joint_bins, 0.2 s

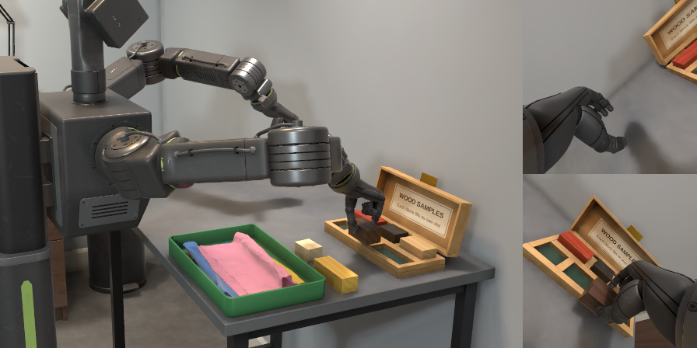R joints 113 58 -121 117 -126 57 -106, 546 -235 873, 9 0 -100, 100 -2 9, 20, tips 13 17 104, 13 60 105, 5 38 53, -8 36 47, -18 35 43. L joints 111 40 -102 106 72 -71 68, 562 121 952, 0 0 -100, -100 5 0, 47, tips 13 -10 104, 18 -69 105, 3 -69 105, -11 -69 102, -24 -71 92. Torso joints 593. Base. Camera -332 -1399 1412, 46 84 -29, 88 -47 2

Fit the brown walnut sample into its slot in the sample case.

123 110 133 115 131 131 135 14 128 128 128 128 128 128 128 128 128 128 128 128 128 128 128 128 128 128 128 128 128 128 149 128 128 128 128 128 128 128 128 128 128 128 128 128 128 128 128 128 128 128
